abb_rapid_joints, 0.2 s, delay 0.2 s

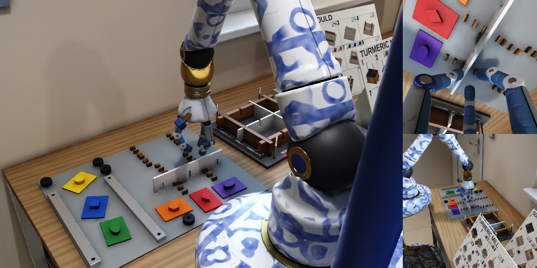R joints 17 33 -3 115 3 33 -11, 449 -138 85, -1 0 -100, 98 -19 -1, 24, tips 0 -20 146, 17 10 146, -18 10 147. Torso joints 507. Base. Camera -131 470 662, 57 -62 -54, -73 -68 1
MoveAbsJ [17.4,32.7,-2.7,115.3,2.9,32.6,-11.4], vmax, fine, tool0;
g_MoveTo 24.0;
Set_thumb [0.0,-19.7,146.3];
Set_index [17.1,10.3,146.3];
Set_middle [-17.8,10.0,146.7];
Set_torso [507.3];
Set_base [0.0,0.0,0.0];

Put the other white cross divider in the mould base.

MoveAbsJ [17.7,33.8,-2.5,115.3,3.1,31.5,-11.5], vmax, fine, tool0;
g_MoveTo 24.1;
Set_thumb [0.0,-19.7,146.2];
Set_index [17.2,10.3,146.3];
Set_middle [-18.5,10.0,146.9];
